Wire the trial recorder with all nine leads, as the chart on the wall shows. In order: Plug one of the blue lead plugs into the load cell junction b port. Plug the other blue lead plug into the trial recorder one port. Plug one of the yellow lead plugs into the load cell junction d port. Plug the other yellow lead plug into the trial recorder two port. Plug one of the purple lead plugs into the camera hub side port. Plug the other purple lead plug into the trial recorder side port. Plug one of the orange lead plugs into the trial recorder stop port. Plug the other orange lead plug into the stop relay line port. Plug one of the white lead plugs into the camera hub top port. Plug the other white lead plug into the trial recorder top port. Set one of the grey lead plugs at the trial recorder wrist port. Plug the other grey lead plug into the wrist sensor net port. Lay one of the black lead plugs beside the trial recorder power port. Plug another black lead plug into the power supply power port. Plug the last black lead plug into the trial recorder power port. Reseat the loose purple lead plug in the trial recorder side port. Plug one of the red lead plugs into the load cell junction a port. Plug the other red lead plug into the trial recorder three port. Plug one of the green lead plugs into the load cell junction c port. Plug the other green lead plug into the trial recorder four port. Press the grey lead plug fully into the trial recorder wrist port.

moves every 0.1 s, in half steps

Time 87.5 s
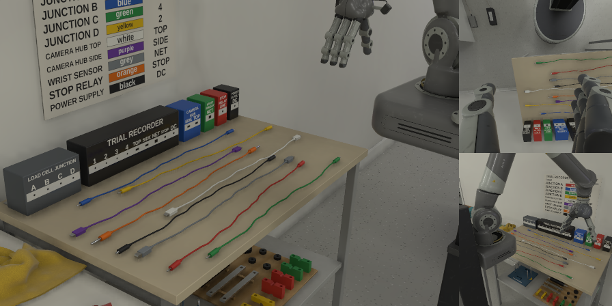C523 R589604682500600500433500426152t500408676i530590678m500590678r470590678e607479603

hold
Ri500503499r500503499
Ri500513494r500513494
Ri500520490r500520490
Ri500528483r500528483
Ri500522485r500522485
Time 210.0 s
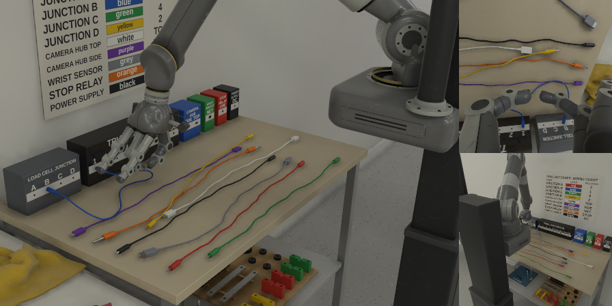C523 R450659597485599494444486418014t500480658i530622659m500517660r470625657e519512592

R512484532511502491500
R508488525509502492500
R504490520507500496500
R502494511506500498500
R501496507
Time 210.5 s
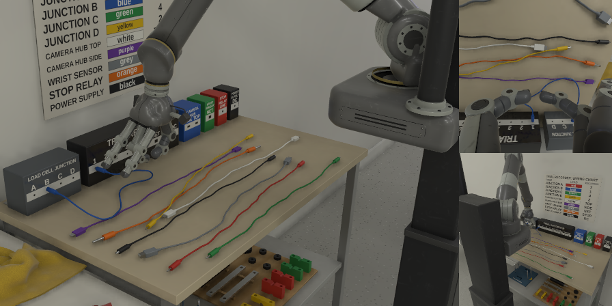C523 R452656602490599500443494418014t500480658i530622659m500517660r470625657e520510588

hold
hold
hold
R491502505502500506500
R476504515503498513500
R452508531504498520500
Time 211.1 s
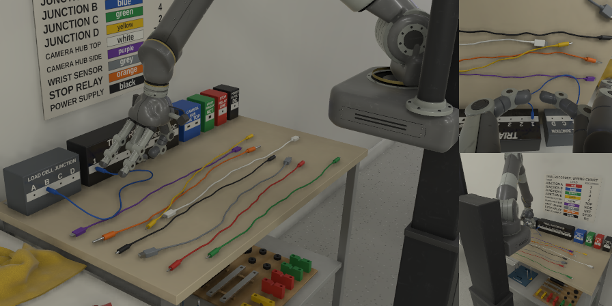C523 R450656603487599502443494418014t500480658i530622659m500517660r470625657e519511589

R433512545507498526500
R421520552508498528500
R417524551508500528500
R421532550507500526500
R432540543505500524500
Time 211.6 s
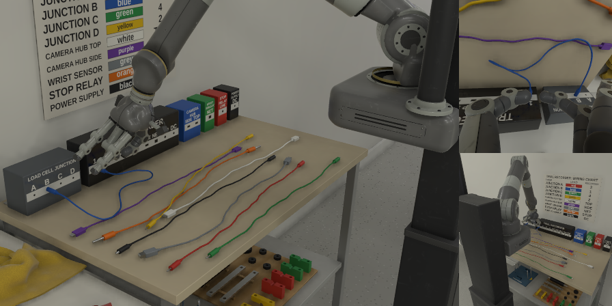C523 R428662617463593508447486416014t500480658i530622659m500517660r470625657e514521597

R457538529503500519500
R479530513
R494516505
hold
hold
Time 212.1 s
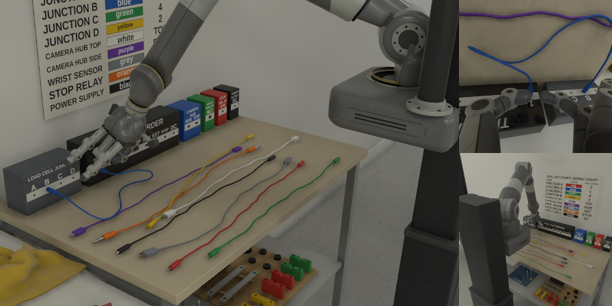C523 R422669621456590509448483416014t500480658i530622659m500517660r470625657e511528602

hold
hold
hold
hold
R497506503
R495514504
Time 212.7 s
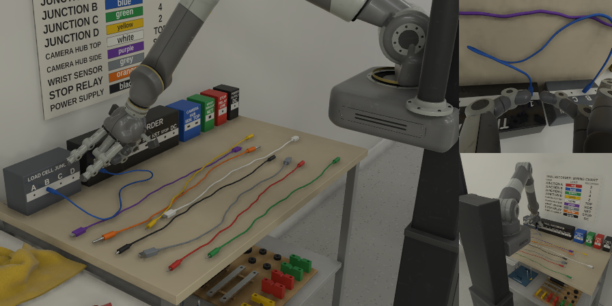C523 R421670621456589509448483416014t500480658i530622659m500517660r470625657e510529602

R494520505
R492522507
R491520505
R494516505
R495508504
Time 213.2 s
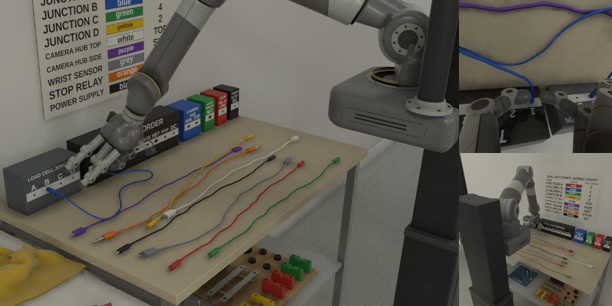C523 R419675623456589509448483416014t500480658i530622659m500517660r470625657e508534603

R498502501
hold
hold
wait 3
R500506503498500501500
R498512504497500503500
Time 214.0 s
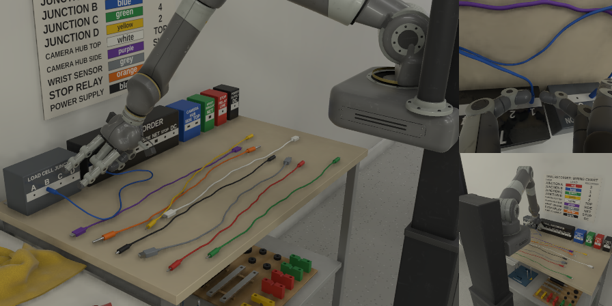C523 R419675623456589508448482416014t500480658i530622659m500517660r470625657e508535604

R498514504497500503500
R498512501497500503500
R498508501
R500502500
hold
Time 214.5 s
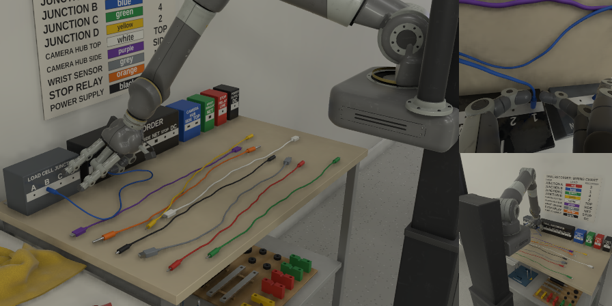C523 R419678623454589507448480417014t500480658i530622659m500517660r470625657e508537608

hold
Rt500504500i500503497m500496500
Rt500505500m500495500
Rm500495500
Rt500504500i500503497m500495500
Rt500504500m500495500
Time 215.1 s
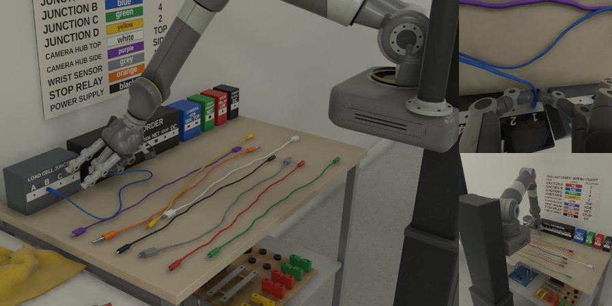C523 R419678623454589507448480417004t500485658i530621660m500512660r470625657e508537608

Rt500499500m500499500
Rt500505497i500502499m500490494r500498502
Rt500511493i500498501m500481488r500495505
Rt500516490i500494505m500475483r500491507
Ri500492506r500492507
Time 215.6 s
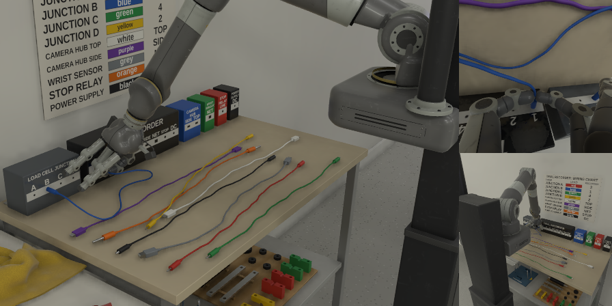C523 R419678623454589507448480417000t500486657i530619662m500509659r470619662e508537608

Ri500492506r500492506
Ri500492506r500492506
Ri500492505r500492505
Ri500492505r500492505
Rr500493504
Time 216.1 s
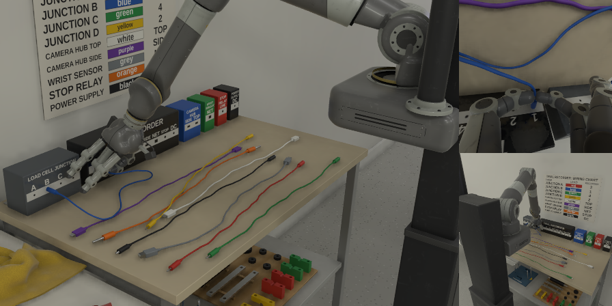C523 R419678623454589507448480417000t500487657i530608670m500509659r470608670e508537608

Ri500494503r500493504
hold
Ri500495503r500495502
R496498501i500495502
R493496504r500497501
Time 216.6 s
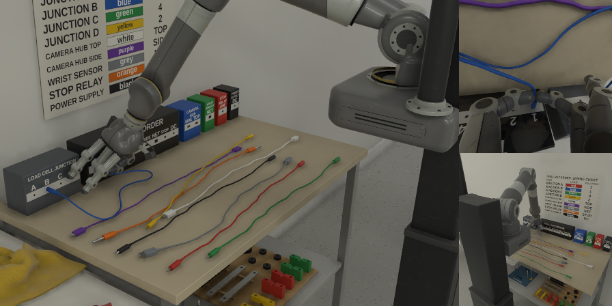C523 R419678623454589507448480417000t500487657i530600674m500509659r470599674e508537608

R490496506r500496502
R487496509i500498501
R485496510
R482496513
R481496514
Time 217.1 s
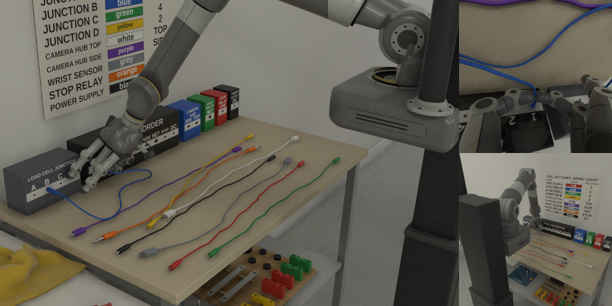C523 R418678623455589507448480417000t500487656i530595676m500509659r470595676e508538608

R478494517
hold
hold
hold
R478494517
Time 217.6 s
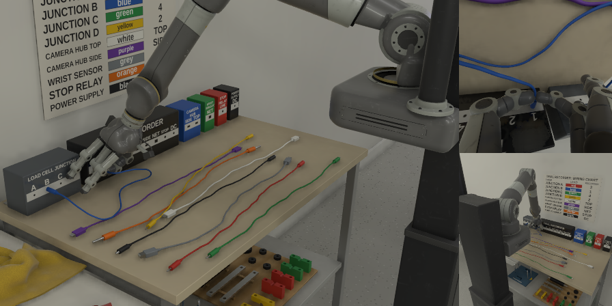C523 R418678624455589507448480417000t500487656i530595676m500509659r470595677e508538608

R476494518
hold
hold
hold
R492496507
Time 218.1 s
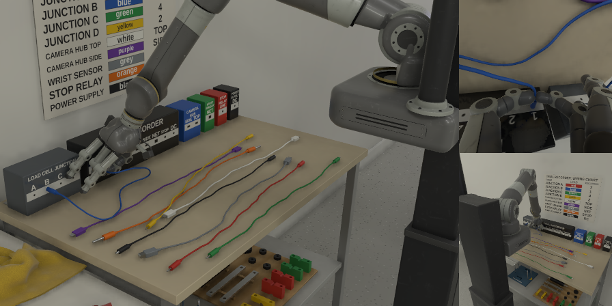C523 R417678624455589506449480417000t500487656i530595676m500509659r470595676e508539608

R500496500
R502498499
R502498499
hold
hold
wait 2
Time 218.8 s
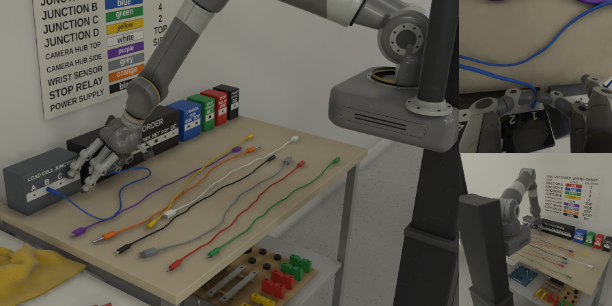C523 R418678624454589507448480417000t500487657i530595676m500509659r470595676e508538608

hold
R498498501
R497498503t500514492
Rt500510494i500507496m500483489r500506497
Rt500501499i500517491m500497497r500513493
Rt500495501i500522486m500506500r500525485
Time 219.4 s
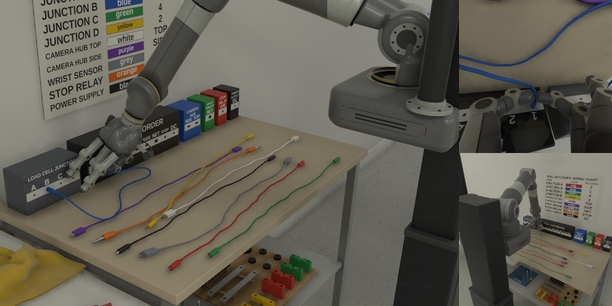C523 R417678624454589507448480417001t500486657i530606671m500510659r470603672e508538608

Rt500494501i500520486m500508501r500521486
Rt500494501i500515489m500508501r500514489
Rm500504501
Rt500499500m500501500
hold
hold
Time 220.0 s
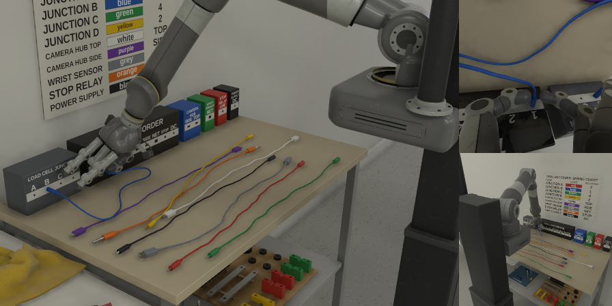C523 R417678624454589507448480417014t500480658i530625657m500518660r470617664e508538608

R509488498
R518476493500498500500t500497500m500503500
R528466481500486500500
R538462470502472499500
R542468463503458497500
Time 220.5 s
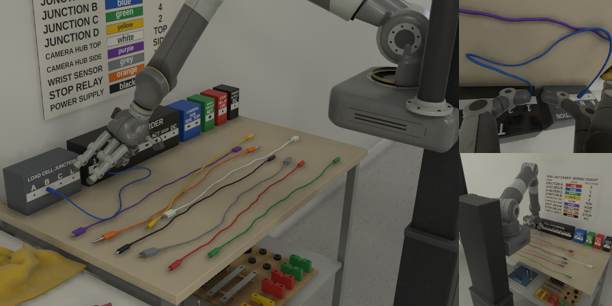C523 R424670619454589501461481410019t500478657i530625657m500520660r470617664e512530612

R544480459504450499500
R541488459504448499500
R540492458503446497500
R539496456502446499500
R539498456503446500500
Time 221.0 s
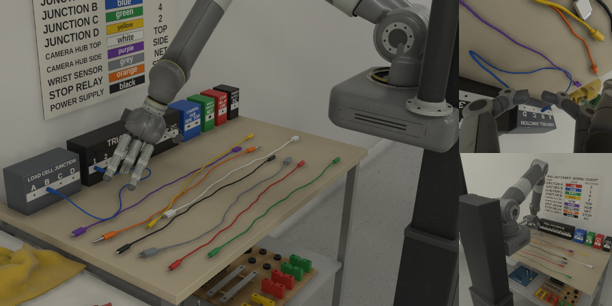C523 R436668607459590483509486401020t500478657i530625657m500521660r470617664e521526627

R540502458503446500500
R539504456503448500500
R538504459503448500500e517518538
R537506457503448503500
R537510457503448503500
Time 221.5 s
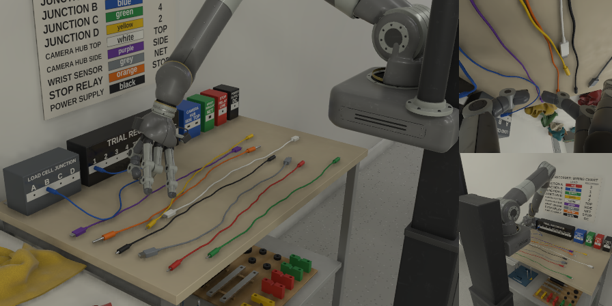C523 R447669595470590469556490418020t500478657i530625657m500521660r470617664e526530638

R538510459501448502500
R536512459501448502500
R534516460503448503500
R531518463503450503500
R528522468501456502500
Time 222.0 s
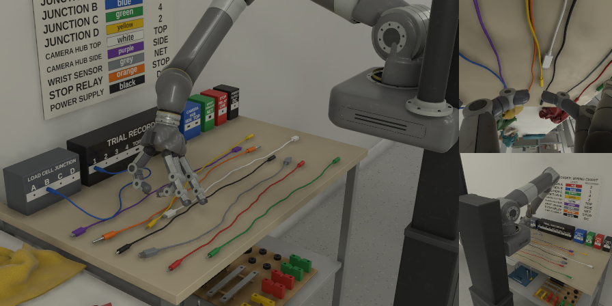C523 R455672585483590461586494450020t500478657i530625657m500521660r470617664e527538644

R520524477501470502500
R514522485500484500500
R506512492
R502504499
hold
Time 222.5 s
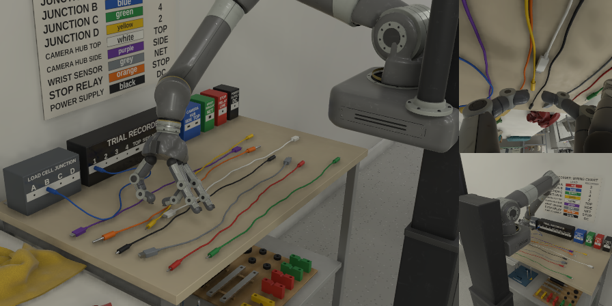C523 R459677581489591459593494463020t500478657i530625657m500521660r470617664e525543645

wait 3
R500500500
hold
hold
R497514497
R496528493501498502500
R495540491
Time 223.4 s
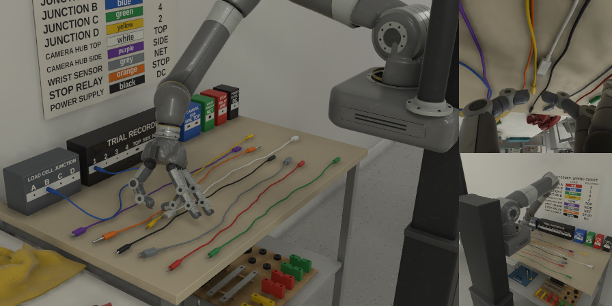C523 R458681580489591459593495464020t500478657i530625657m500521660r470617664e524545644

R496546493500498500500
R499538496
R500524500
R500510500
hold
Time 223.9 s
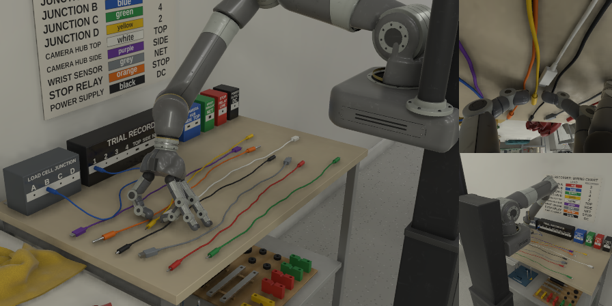C523 R457687580489591459593495465019t500478656i530625657m500521660r470617664e521552643

R503506500500500500500t500499502
hold
Rt500498503
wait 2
Rt500504502m500495500r500508493
Rt500504501
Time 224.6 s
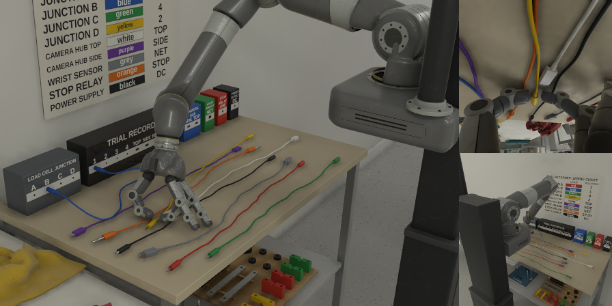C523 R457687580489591459593496464018t500479657i530625656m500520660r470618663e521551643

Rm500495500
Rt500498501m500495500
Rt500497501m500495500
Rm500495500
Rm500495500
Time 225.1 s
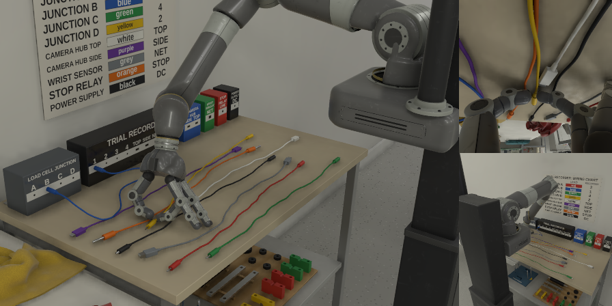C523 R457687580489591459593496464009t500480657i530625656m500512660r470622660e521551643

Rm500495500
Rm500495500
Rm500495500
Rt500500501m500499499
Rt500503500i500497503m500497497r500501499
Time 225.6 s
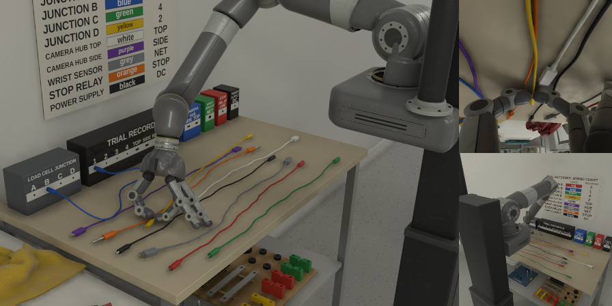C523 R457687580489591459593495465002t500480656i530625657m500505660r470622660e521552643

R503504500t500505499i500493506m500494496r500497502
R503500500r500493506
R503496500i500492507r500492506
R502492499t500505499i500492506r500494504
R499486498i500492506m500494498r500495503
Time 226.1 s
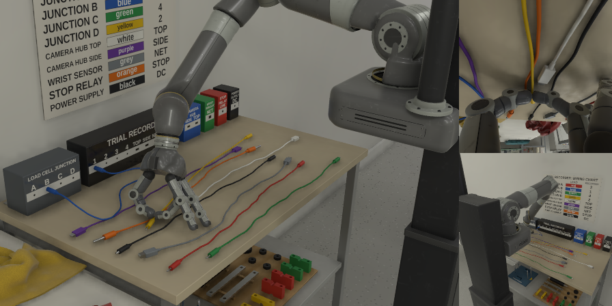C523 R458686580490591459593495465000t500482657i530618663m500504659r470611668e522551643

R500480500i500492506r500494504
R500476500i500492505m500495498r500493504
R500476500t500503499i500492505m500497498r500495503e505474496
R501482502t500502499i500494504r500500499
Ri500496502r500502499
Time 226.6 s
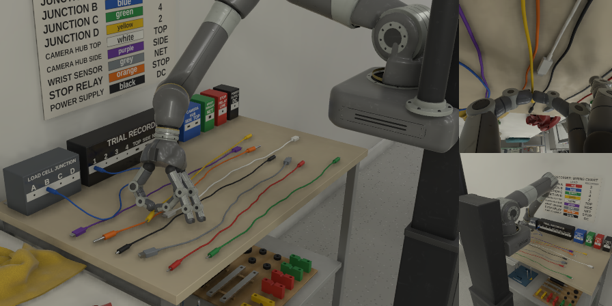C523 R458681580489591459593495464000t500482658i530607670m500504660r470605672e523546643

R500498500i500499500r500503498
Ri500502499m500497499r500503498
hold
hold
hold
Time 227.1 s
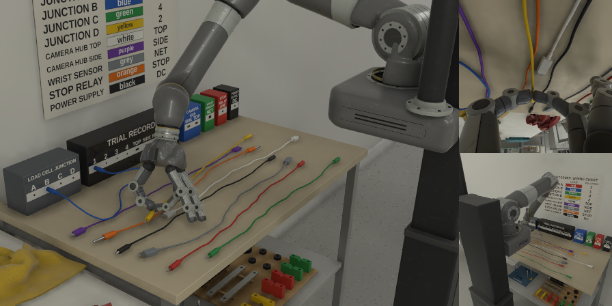C523 R458681580489591459593495465000t500482658i530609669m500504660r470608669e523546643

Rt500503499i500501499m500496498r500501499
R498494501500502500500t500505498i500499500m500494496r500499500
R497482503500506500500i500496502m500493496r500494503
R493474504499516498500t500506498i500492504r500493504
R485472505499534498500i500492505r500493504
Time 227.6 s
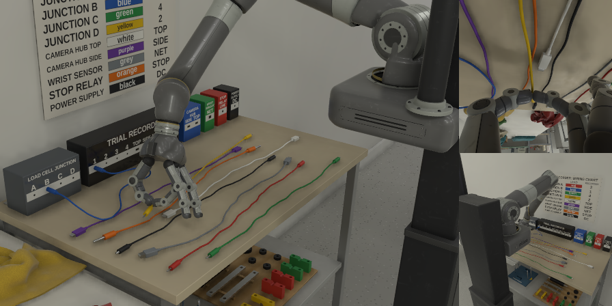C523 R456677580486590460589494456000t500483659i530603672m500504660r470603672e524542643

R480474507500546497500t500506497i500492504m500492495r500494503
R475476508499550496500t500507496i500494503m500490494r500494503
R472482511497550497500i500495502m500489493r500495503
R472486514499552498500t500508495m500488493
R472490514497552497500t500509494m500487491
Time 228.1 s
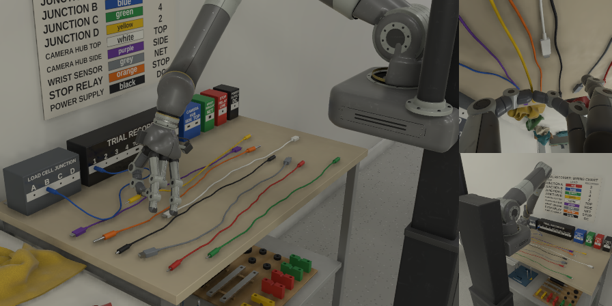C523 R449671583471590469558491419000t500483659i530596676m500504660r470596676e522530632

R468490512497552497500t500510494m500485491
R465492514499552498500r500499500
R465494514499552498500t500511494
R465498514499552498500
R462498517499552498500
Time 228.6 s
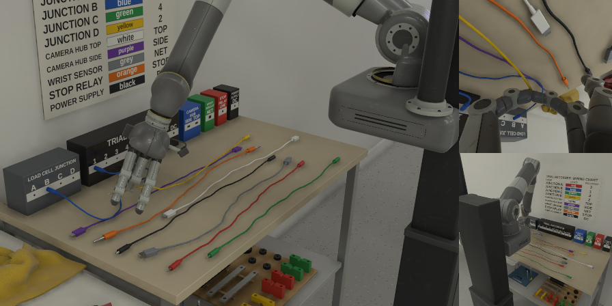C523 R440670587462590482516487402000t500483659i530595676m500501659r470594676e517523615

R462500520499552498500
R459500520497554500500t500511493
R457504521497554500500
R453506525497552500500
R447510527500550500500
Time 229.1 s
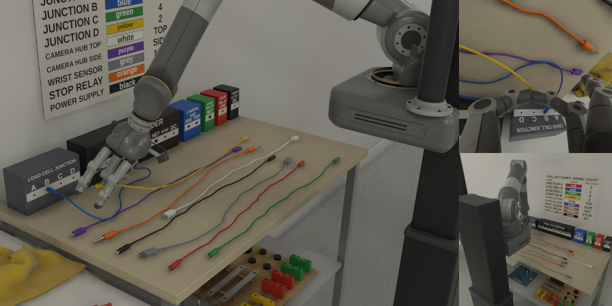C523 R426671595458591501462483409000t500483659i530595676m500501659r470595676e511525594

R442514531500548500500
R443518528498536501500
R450520528
R463518527
R476512521
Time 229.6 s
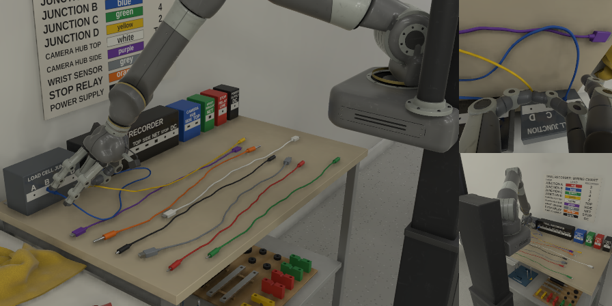C523 R413675602458591509444482419000t500483659i530595676m500501659r470595676e505537584

R487508509t500510494i500499501m500490493
Rt500507496i500498501m500494497r500499501
Rt500506496m500495497
Ri500499500
hold
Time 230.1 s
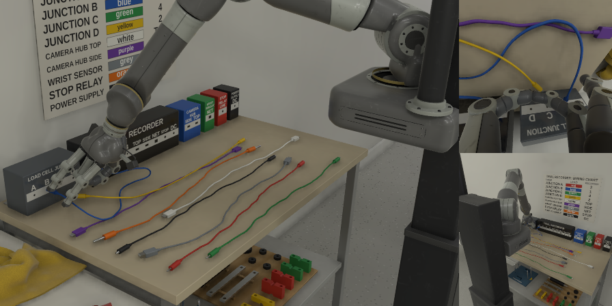C523 R412676603458590509445482419000t500484659i530593677m500502659r470594677e505539585

R500500500500502500500i500501500m500494497r500501499
Rt500507496m500492496
Rt500508496i500501500m500491495
Rt500509495m500493494
Rt500509495m500492494
Rt500510494m500491493
Rt500506496i500494502m500495496r500492503
Rt500501499i500493503m500501500r500491503
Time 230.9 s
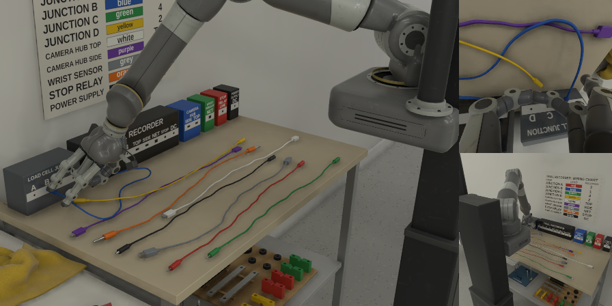C523 R412676603458590509444482419000t500485658i530595676m500503658r470595676e505539584

R501496502502496499500t500500499i500498501m500503501r500497502
R501490502502490499500t500497499i500515493m500508501r500514494
R507484502503480500500t500494500i500530482m500513501r500524488
R517482504504466499500t500494500i500524486m500513501r500530482
R524486503506456498500i500516489r500522485
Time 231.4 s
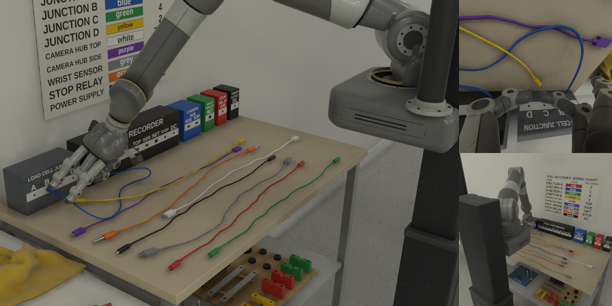C523 R413674603458590506454485413008t500482658i530610668m500513659r470606671e506535591

R525490505507452499500i500511491r500514489
R530496504506450500500m500501500
R531500505506448500500i500505496r500505496e521494585
R529508506506450500500t500501500m500499500
R527516503504452502500
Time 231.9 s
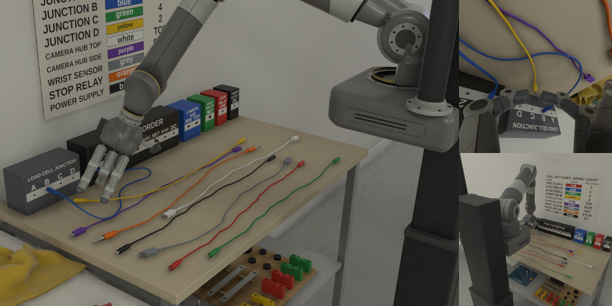C523 R421672604458591493498492400018t500478658i530625656m500519660r470623659e511532611

R523522502503462500500r500501499
R514522504501478502500
R508518501500490500500
hold
hold
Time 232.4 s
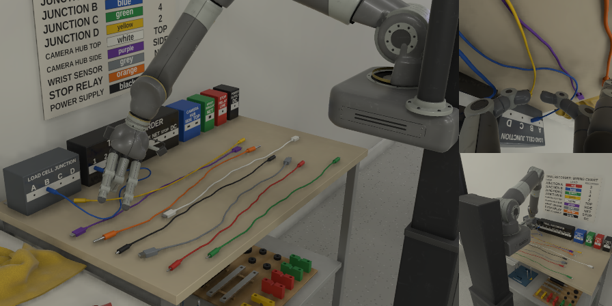C523 R425677604461591485523494403016t500479657i530625657m500519660r470625657e513537621

hold
hold
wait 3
R500514500
R500528497498500501500
R500540497
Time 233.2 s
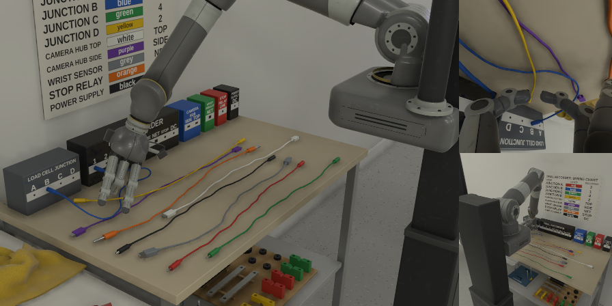C523 R425680604461591485523494403016t500479657i530625657m500519660r470625657e512539622

R500542500
R502534499
R502522499
R500510500
Rt500499501
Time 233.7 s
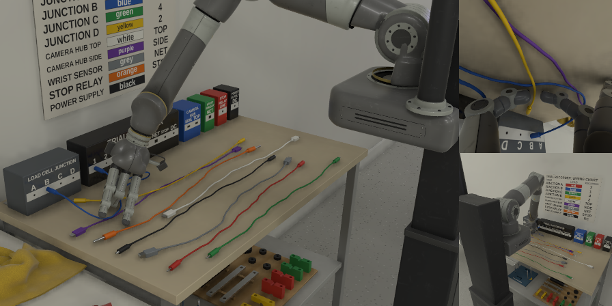C523 R425688604460590485523494403015t500480657i530625657m500519660r470625657e510545622

Rt500503501m500496500
Rm500495500
Rt500504501m500495500
Rt500504501m500495500
Rm500495500
